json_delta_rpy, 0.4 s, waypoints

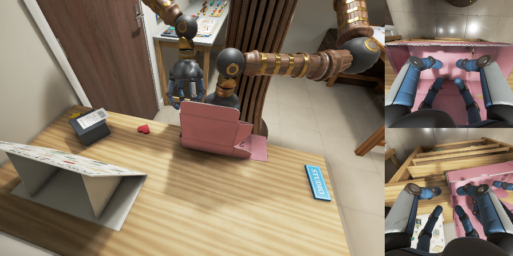R 596 -243 922, 36 8 -93, 72 61 33, 56, tips 0 -39 179, 39 0 179, 0 36 179, -38 0 179. L 647 -98 868, 1 -3 -100, -73 68 -2, 53, tips 0 38 178, 35 0 177, 0 -35 176, -36 0 176. Base. Camera 1153 -66 1396, -66 -18 -73, -26 96 0

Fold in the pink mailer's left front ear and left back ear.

{"right": {"position": {"x": -10.6, "y": 12.3, "z": 3.3}, "rotation": {"roll": -3.6, "pitch": 14.5, "yaw": 4.9}, "grip": 0.22, "thumb": {"thumb_x": 0.0, "thumb_y": 7.9, "thumb_z": -1.5}, "index": {"index_x": -12.0, "index_y": 0.0, "index_z": -2.9}, "middle": {"middle_x": 0.0, "middle_y": -10.2, "middle_z": -3.0}, "ring": {"ring_x": 11.3, "ring_y": 0.0, "ring_z": -3.0}}, "left": {"position": {"x": -24.7, "y": 41.9, "z": 45.0}, "rotation": {"roll": -1.2, "pitch": -6.7, "yaw": -0.6}, "grip": 0.33, "thumb": {"thumb_x": 0.0, "thumb_y": 3.9, "thumb_z": 1.3}, "index": {"index_x": 6.7, "index_y": 0.0, "index_z": 1.9}, "middle": {"middle_x": 0.1, "middle_y": -6.5, "middle_z": 2.2}, "ring": {"ring_x": -6.2, "ring_y": 0.0, "ring_z": 2.3}}, "base": {"forward": 0.1, "left": 0.0, "turn_left": 0.0}}
